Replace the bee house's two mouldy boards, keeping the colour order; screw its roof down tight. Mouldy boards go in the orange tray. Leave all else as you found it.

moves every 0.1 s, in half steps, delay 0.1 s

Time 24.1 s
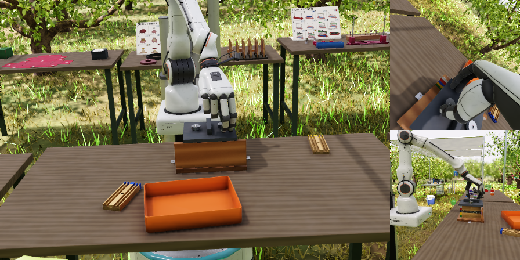C520 R519637624500600500524500403057t529522678i533600678m509600678r486557594l469555584e479526743

R491498474t489507499
R500498476t498508499
R510498479t504508499
R517498483t506507500
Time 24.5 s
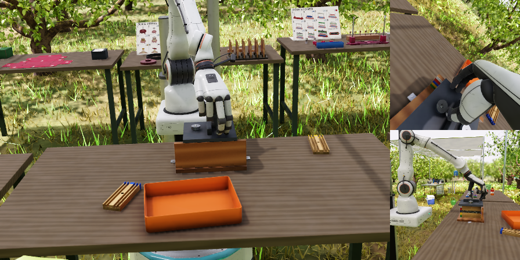C520 R516637618500600500525500403053t514526677i533600678m509600678r486557594l469555584e480527738

R524498492t507505500
R526498501t507504500
R526500513t508502500
R520500524t508498501
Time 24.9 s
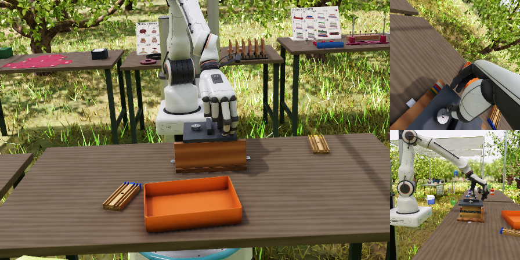C520 R521637615500600500525500403043t517536676i533600678m509600678r486557594l469555584e481527735

R511500530t507495501
R502502533t505492502
R490502533t502488502
R480502531t498485502
